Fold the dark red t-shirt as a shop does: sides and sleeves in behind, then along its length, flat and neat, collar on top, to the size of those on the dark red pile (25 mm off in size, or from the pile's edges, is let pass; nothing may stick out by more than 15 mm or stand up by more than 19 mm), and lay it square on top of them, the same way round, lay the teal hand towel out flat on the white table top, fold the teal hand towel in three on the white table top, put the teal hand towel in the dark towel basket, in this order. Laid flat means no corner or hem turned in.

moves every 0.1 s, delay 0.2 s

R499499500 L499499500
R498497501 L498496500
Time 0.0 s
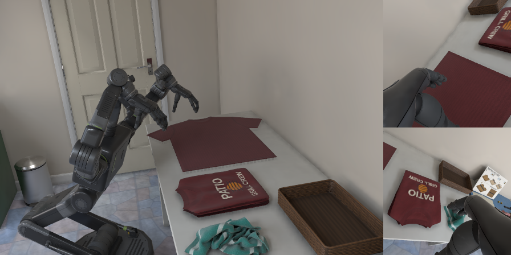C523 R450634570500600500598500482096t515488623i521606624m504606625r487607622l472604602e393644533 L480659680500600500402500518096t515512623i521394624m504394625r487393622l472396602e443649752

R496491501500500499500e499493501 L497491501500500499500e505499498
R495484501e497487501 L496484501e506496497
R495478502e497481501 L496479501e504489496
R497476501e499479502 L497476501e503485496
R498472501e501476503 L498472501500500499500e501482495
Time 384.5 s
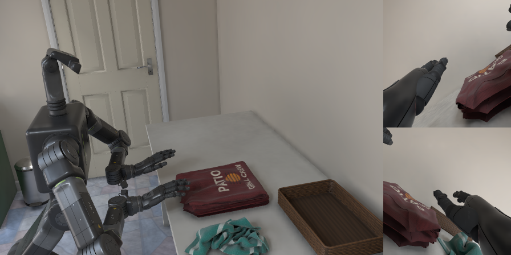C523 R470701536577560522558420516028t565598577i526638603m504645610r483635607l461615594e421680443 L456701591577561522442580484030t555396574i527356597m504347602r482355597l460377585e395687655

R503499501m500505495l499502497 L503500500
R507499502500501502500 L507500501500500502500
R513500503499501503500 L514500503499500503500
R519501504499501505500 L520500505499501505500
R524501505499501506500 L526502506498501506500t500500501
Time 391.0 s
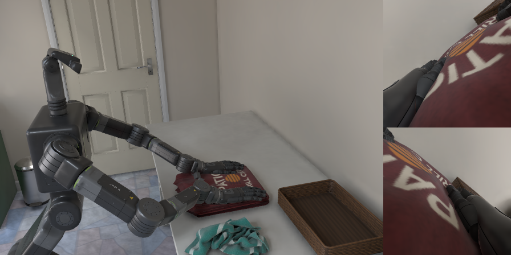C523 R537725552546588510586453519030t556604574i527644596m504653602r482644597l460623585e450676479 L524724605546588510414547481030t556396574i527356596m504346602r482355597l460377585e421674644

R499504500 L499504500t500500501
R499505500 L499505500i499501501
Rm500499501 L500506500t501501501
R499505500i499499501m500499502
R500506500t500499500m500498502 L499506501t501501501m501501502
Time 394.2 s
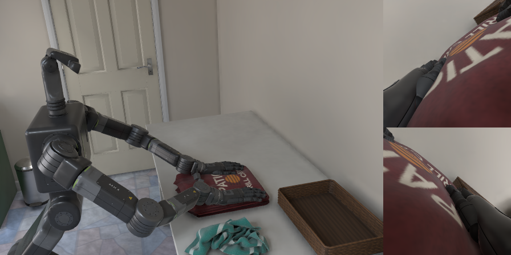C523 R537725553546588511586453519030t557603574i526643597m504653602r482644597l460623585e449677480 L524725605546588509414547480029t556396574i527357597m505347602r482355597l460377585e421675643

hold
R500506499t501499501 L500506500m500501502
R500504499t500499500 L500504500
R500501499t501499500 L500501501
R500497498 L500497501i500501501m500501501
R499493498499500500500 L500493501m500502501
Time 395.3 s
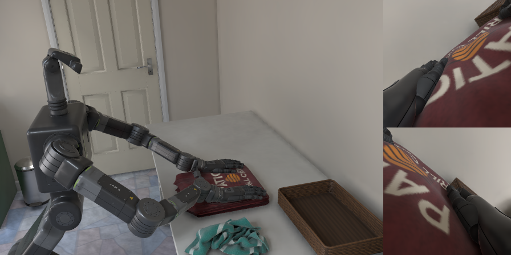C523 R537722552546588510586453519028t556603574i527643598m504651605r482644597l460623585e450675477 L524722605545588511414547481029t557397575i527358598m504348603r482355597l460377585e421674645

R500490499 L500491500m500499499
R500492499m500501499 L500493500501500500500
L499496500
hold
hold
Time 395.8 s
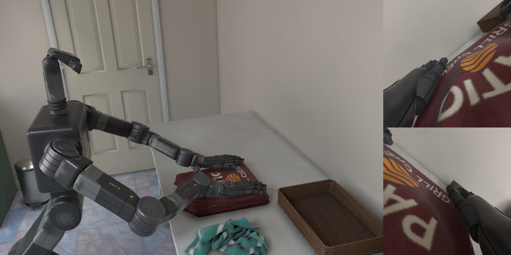C523 R538716551545589509586454519029t556604574i527644597m505653602r482644597l460623585e451673476 L525716605545588511414547481030t556396574i527357597m504347602r482355597l460377585e421672646

L499499500
hold
hold
hold
R498499500
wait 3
R496498499 L496499499
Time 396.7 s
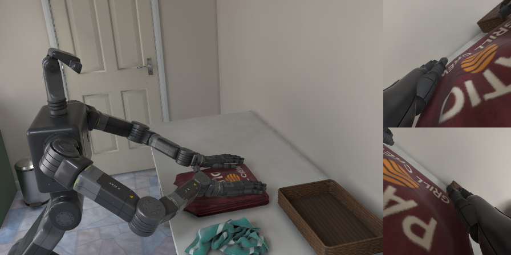C523 R537716551545589509586454520030t556604574i527644597m505654602r482644597l460623585e451673476 L525716605545588511414547481030t556396574i527357597m504347602r482355597l460377585e421672646

R491498498 L492498498
R486497497 L486497496499500500500e496499507
R482496497e496500489 L482496496
R478496496e495500486 L479496494
R475497496501500500500e493502486 L476497494
R475498495e491504486 L475497493
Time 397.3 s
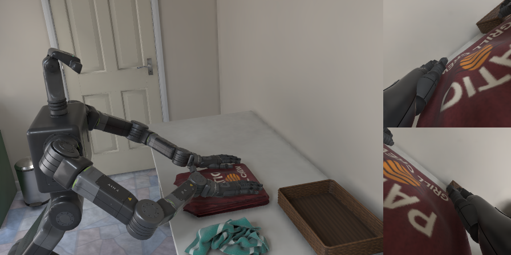C523 R531715550546589509586454520030t556604574i527644597m505654602r482644597l460623585e449673471 L519715603545588511414547481030t556396574i527357597m504347602r482355597l460377585e419672650

R475498495e490504487 L474498493499500500500
R474499495e490503487 L474499493
R472499495e490503487 L473499493
R470501495500500500500e490504487 L471501492
R470501495e489504488 L470501492
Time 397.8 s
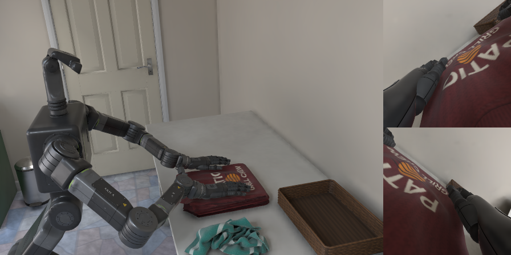C523 R520714547546588510586453519030t556604574i527644597m505654602r482644597l460623585e445675465 L507714600546588510414547480030t556396574i527357597m504347602r482355597l460377585e414674653

R471502496e490504489 L472501492
R474502496 L475502494
R480504497 L480505496
R486504498 L486505497
R491511499 L491510498
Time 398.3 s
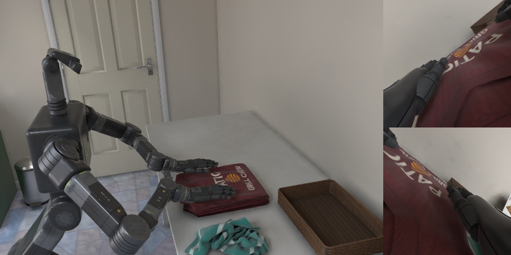C523 R505716544546588510586453519030t556604574i527644597m505654602r482644597l460623585e440677458 L493715596546588510414547480030t556396574i527357597m504347602r482355597l460377585e409677655

R495515499 L494515499
R497516500 L497515499
R498511500 L498512499
R499506500 L499506500
hold
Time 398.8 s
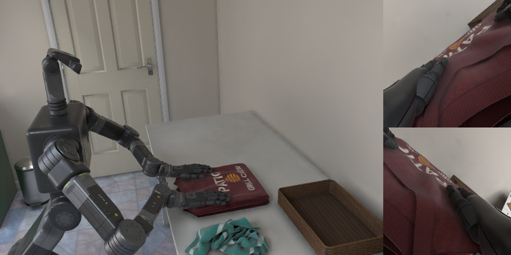C523 R500721543546588510586453519030t556604574i527644597m505654602r482644597l460623585e436680458 L488721595545589510414546480030t556396574i527357597m504347602r482355597l460377585e406681654

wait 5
Rt499500500 L500499501
hold
hold
hold
Rt501500500
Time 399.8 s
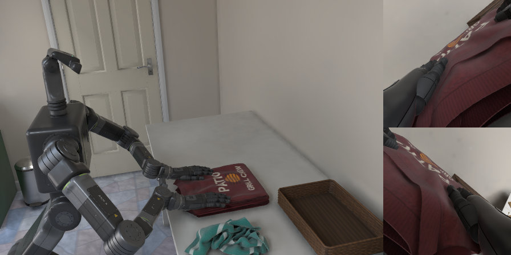C523 R500723543546588510586453519029t555604574i527644597m504654602r482644597l460623585e436681458 L488723595546588510414547481030t556396574i527356597m504347602r482355597l460377585e406681654

R499501500 L499500500
R499503500 L499503500
R499504500 L499506500
R499504500 L500507500
R500503500t501499500 L500506500
R500504500 L499506500r500500501
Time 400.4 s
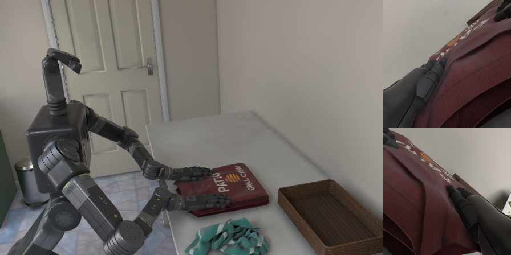C523 R500724543546588510586453519030t556604574i527644597m504654602r482644597l460623585e436681458 L488725595546588510414547480030t556396574i527356596m504346601r482355597l460377585e405682654

R500504500t500500501 L499506500t500501501i500501502m500501501
R500504500m500499501 L500506500
R500504501 L500507501i499502503
R500505500i500499501 Li499503503
R500506500 L499507500r500501502
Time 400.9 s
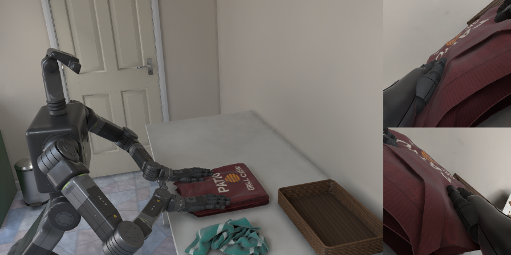C523 R500725544546588510586453519030t555604574i527644596m504654601r482644597l460623585e435682458 L488725595547588509414548480030t555396574i527355596m504346601r482354597l460377585e405682653

Lm500501502
R500506499m500498502 Li500502502r500502502
R500507499 L499508500r500501501
Lt502501502r500501501
Li500503502r500502501
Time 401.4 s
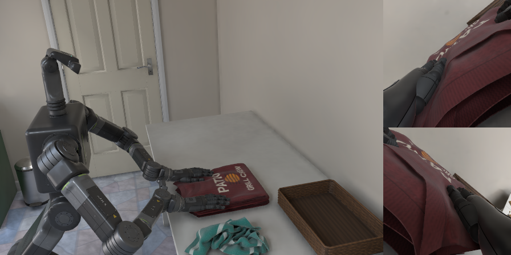C523 R500726544546588511586453519030t555604574i527644596m504654601r482644597l460623585e435682458 L488726595547588509414548480030t555396574i527356596m504346602r482355597l460377585e405683653

Ri500499502 Lr500502502
Lt502502501i500503503
R500507499 Lt502501501m501502501
R500508499i501499500m500498502 Lt501501501i499503504r500502502
Rt501499501
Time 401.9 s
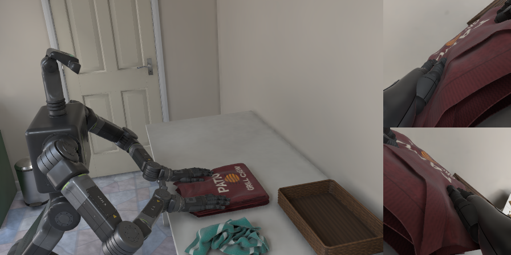C523 R500726544546588511586453518030t555604574i527644597m504654601r482644597l460623585e435682458 L488726595547588509414548480030t556396574i527357596m504346602r483355597l460377585e405683653

Ri501500499
Ri501500499m500499502
Lm500501502
Ri500500498 Lr499501502
Ri500500498
R500505499i500501497m500498502 L499506501
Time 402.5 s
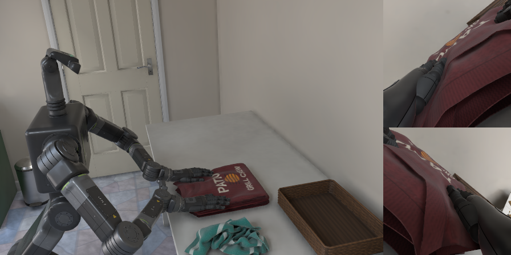C523 R500726544546588511586452518029t556604574i527643598m504654602r482644597l460623585e435682458 L488726594547588509414548480030t556396574i527357596m504347602r483355597l460377585e405683653

R500501499i501502495 L499501501
R501494500i501503494 L500494501502500502500r500502502
R501485500i501504492 L500486500i500502503
R500478499499499499500i500500499 L500479500
R498476499499499498500i499498503m500501499 L498476500502500499500i500499500m500499499r500499499
